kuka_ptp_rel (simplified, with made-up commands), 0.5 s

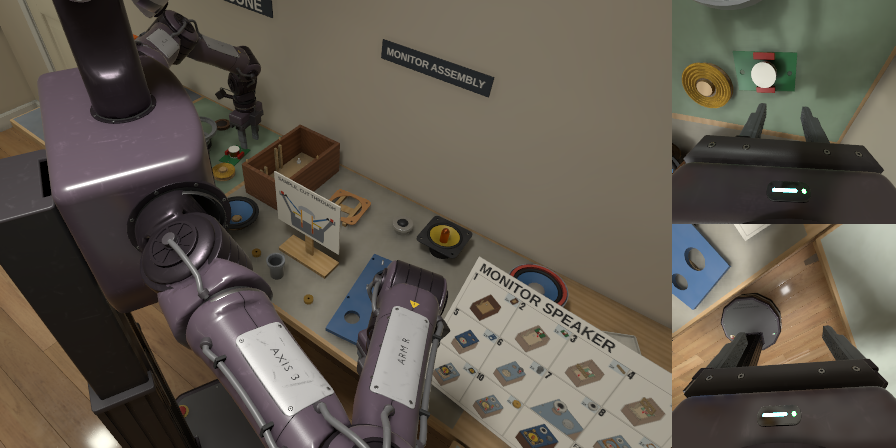R joints 110 83 -129 134 -74 -11 138, 302 -311 193, 0 0 -100, 0 -100 0, 110. L joints 73 66 -121 46 -48 25 24, 391 654 58, 0 0 -100, 84 55 0, 50. Torso joints 869. Base. Camera 51 -604 979, 33 62 -71, 89 -45 2

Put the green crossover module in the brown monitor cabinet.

R: PTP_REL {A1 -0.09, A2 -0.23, A3 -0.02, A4 -0.33, A5 0.16, A6 0.13, A7 -0.13}
L: PTP_REL {A1 1.16, A2 8.79, A3 1.47, A4 7.14, A5 -0.93, A6 -3.41, A7 -0.90}
L: GRIP(58.3)
